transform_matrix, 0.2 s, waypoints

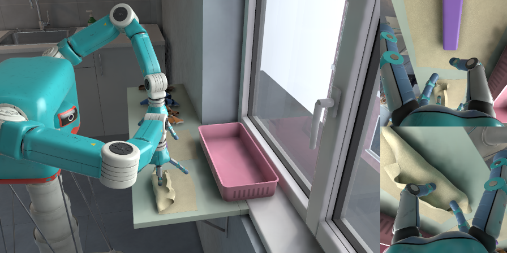R 432 -96 41, 0 0 -100, -9 100 0, 42, tips 0 -28 123, 96 0 108, 0 27 123, -96 0 108. L 430 126 98, -1 0 -100, 64 77 -1, 35, tips 0 24 123, 96 0 109, 0 -24 123, -92 0 112. Base. Camera 465 -1093 768, 7 88 -47, 100 -8 -1
right matrix: -0.996 -0.094 -0.001 0.432 -0.094 0.996 -0.003 -0.096 0.001 -0.003 -1.000 0.041; gripper: 0.042; thumb: 0.000 -0.028 0.123; index: 0.096 0.000 0.108; middle: 0.000 0.027 0.123; ring: -0.096 0.000 0.108
left matrix: -0.770 0.637 -0.012 0.430 0.637 0.770 0.000 0.126 0.010 -0.008 -1.000 0.098; gripper: 0.035; thumb: 0.000 0.024 0.123; index: 0.096 0.000 0.109; middle: 0.000 -0.024 0.123; ring: -0.092 0.000 0.112
base: 0.000 0.000 0.000

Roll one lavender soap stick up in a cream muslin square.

right matrix: -0.996 -0.089 -0.001 0.441 -0.089 0.996 -0.009 -0.095 0.002 -0.009 -1.000 0.040; gripper: 0.043; index: 0.096 0.000 0.109; middle: 0.000 0.030 0.124; ring: -0.096 0.000 0.109
left matrix: -0.770 0.637 -0.013 0.431 0.637 0.770 0.000 0.125 0.010 -0.008 -1.000 0.098; thumb: 0.000 0.024 0.124; middle: 0.000 -0.026 0.123; ring: -0.096 0.000 0.108
